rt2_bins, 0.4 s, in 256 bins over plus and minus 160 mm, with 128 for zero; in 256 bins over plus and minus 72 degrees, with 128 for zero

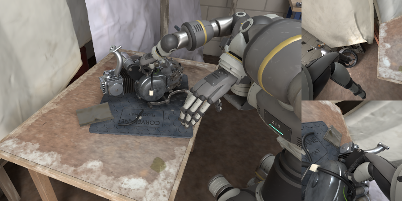R 371 -608 192, -18 -32 -93, 87 -50 1, 0, tips 19 31 104, 14 48 105, 6 36 56, -9 35 50, -18 34 45. L 470 -50 391, 0 0 -100, -100 0 0, 81, tips 13 10 103, 18 -89 104, 3 -90 105, -11 -90 102, -24 -88 86. Camera 749 296 739, -32 -74 -59, -92 40 0

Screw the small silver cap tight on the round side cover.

0 128 128 128 128 128 128 255 128 126 129 128 128 128 128 128 128 128 128 128 128 128 128 128 128 128 128 128 128 0 128 128 128 128 128 128 128 128 128 128 128 128 128 128 128
